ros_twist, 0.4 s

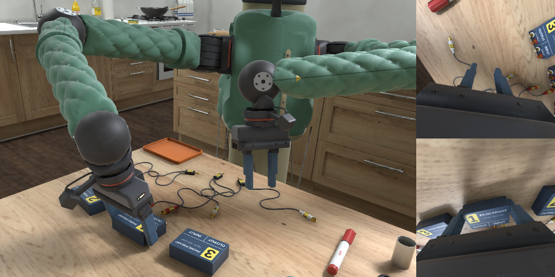R 866 -291 23, -22 14 -97, -53 -85 0, 90. L 750 -50 80, 25 9 -97, 35 -94 0, 40. Camera 1436 -105 447, -92 -8 -37, -10 99 4

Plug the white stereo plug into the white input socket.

right_twist: {linear: {x: 0.000, y: 0.000, z: 0.000}, angular: {x: 0.00, y: 0.00, z: 0.00}}
right_gripper: {position: 0.080}
left_twist: {linear: {x: -0.027, y: 0.171, z: -0.021}, angular: {x: -0.01, y: 0.01, z: 0.69}}
left_gripper: {position: 0.040}
